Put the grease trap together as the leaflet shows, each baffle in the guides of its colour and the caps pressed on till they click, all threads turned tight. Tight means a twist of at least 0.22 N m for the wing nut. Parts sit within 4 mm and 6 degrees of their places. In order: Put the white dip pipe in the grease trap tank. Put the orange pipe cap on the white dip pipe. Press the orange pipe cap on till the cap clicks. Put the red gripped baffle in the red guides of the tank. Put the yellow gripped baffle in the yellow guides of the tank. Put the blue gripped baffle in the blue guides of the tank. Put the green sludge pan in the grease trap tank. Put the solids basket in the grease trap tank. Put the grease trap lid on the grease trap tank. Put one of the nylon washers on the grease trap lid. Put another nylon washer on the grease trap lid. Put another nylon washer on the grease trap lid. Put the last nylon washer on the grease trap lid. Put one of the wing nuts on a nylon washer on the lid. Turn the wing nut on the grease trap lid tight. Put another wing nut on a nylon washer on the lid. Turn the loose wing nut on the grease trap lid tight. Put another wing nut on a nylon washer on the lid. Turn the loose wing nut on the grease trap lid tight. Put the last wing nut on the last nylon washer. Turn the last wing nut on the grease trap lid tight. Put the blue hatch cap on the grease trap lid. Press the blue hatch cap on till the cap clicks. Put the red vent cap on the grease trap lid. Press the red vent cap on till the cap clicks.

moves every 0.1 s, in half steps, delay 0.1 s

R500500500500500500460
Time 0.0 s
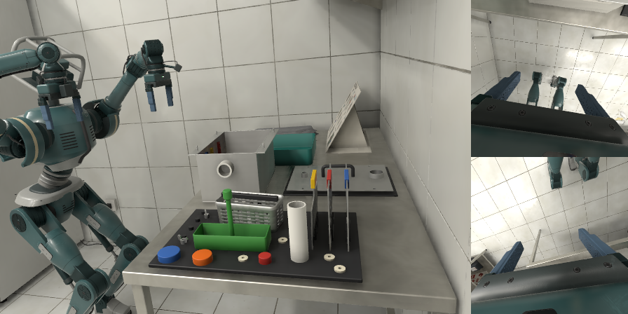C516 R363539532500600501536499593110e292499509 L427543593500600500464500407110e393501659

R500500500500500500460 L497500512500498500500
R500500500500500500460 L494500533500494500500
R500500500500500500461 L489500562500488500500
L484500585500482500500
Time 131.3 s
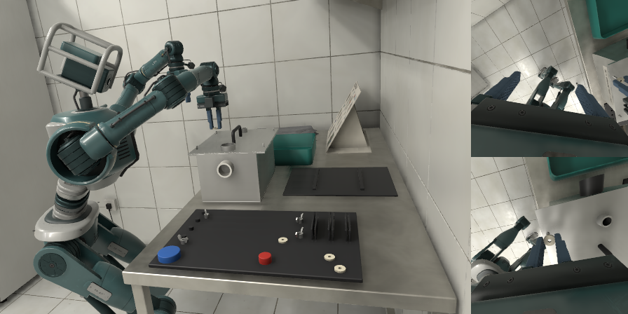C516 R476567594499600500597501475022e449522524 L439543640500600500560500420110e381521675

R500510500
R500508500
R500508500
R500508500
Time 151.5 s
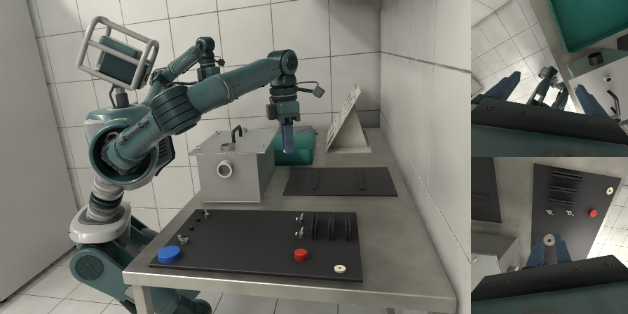C516 R528563477500600499512499401022e469523431 L472543630500600500560500420110e414521666

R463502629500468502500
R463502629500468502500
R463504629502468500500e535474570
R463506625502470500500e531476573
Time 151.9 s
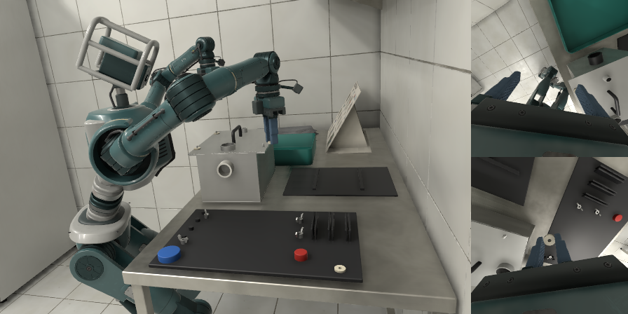C516 R520563505499600499534500406022e476519443 L472543630500600500560500420110e414521666

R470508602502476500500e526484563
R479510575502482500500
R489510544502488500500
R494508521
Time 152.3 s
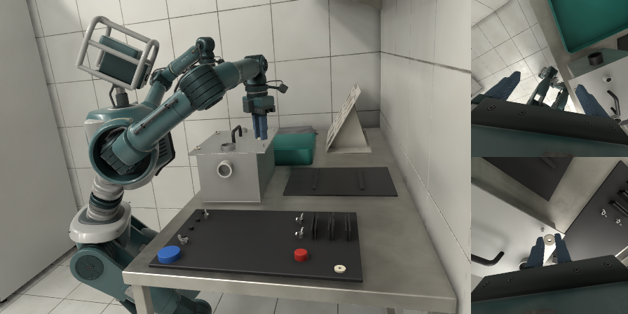C516 R515565524500600500549500413022e481515456 L472543630501600500560500420110e414520666

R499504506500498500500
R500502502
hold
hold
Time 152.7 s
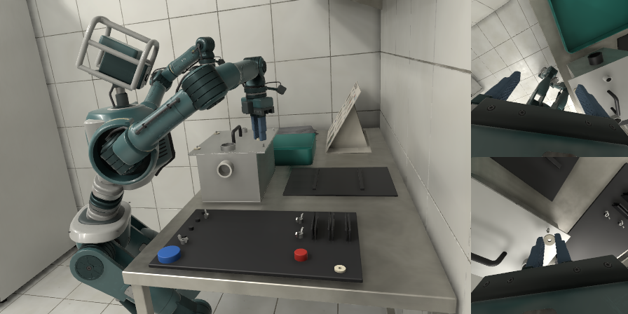C516 R514566526500600500551500414022e482516458 L472543630500600500560500420110e414520666

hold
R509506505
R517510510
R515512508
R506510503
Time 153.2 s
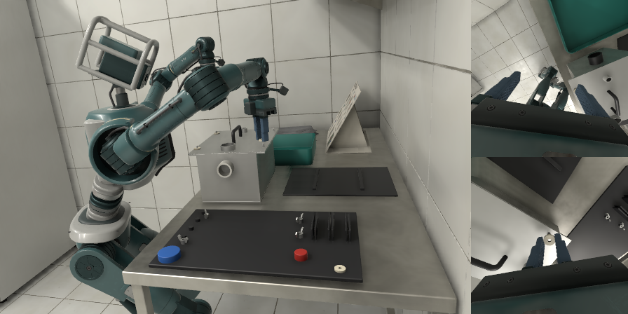C516 R517567527499600500551500414022e484516460 L472543630500600500560500420110e414520666

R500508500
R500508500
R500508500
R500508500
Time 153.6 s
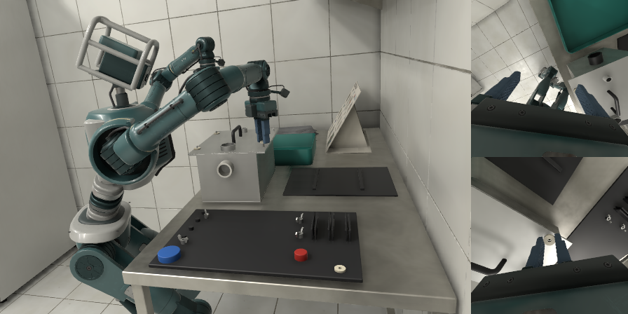C516 R517569527500600500551500414022e484517460 L472543630501600500560500420110e414520666

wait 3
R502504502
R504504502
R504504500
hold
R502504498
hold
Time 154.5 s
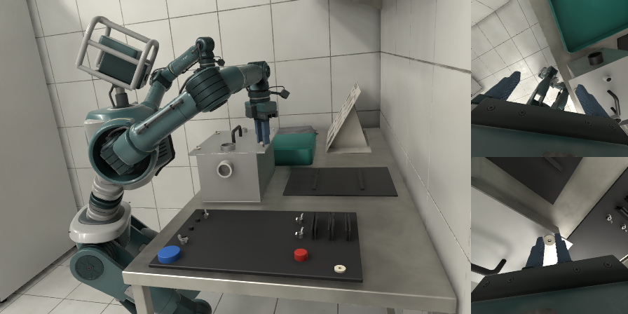C516 R517569527499600500551500414022e484517460 L472543630501600500560500420110e414520666

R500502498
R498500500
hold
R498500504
